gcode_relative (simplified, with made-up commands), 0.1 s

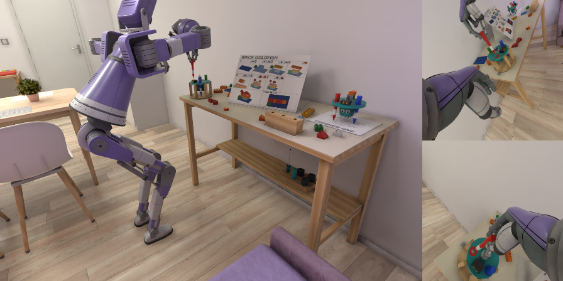R 522 170 1000, -1 1 -100, 96 29 -1, 11, tips 16 32 124, 24 58 125, 6 58 125, -10 43 56. L 392 383 924, 1 0 -100, -75 66 0, 39, tips 15 -20 124, 24 -74 125, 7 -74 125, -10 -40 66. Base. Camera -316 -1212 1168, 51 75 -43, 81 -59 -6

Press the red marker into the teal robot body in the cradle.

T1 G91 G1 X0.7 Y0.0 Z-7.5 A0.0 B0.2 C0.0 S0.0
T2 G91 G1 X0.0 Y0.0 Z0.0 A0.0 B0.0 C0.0 S39.3
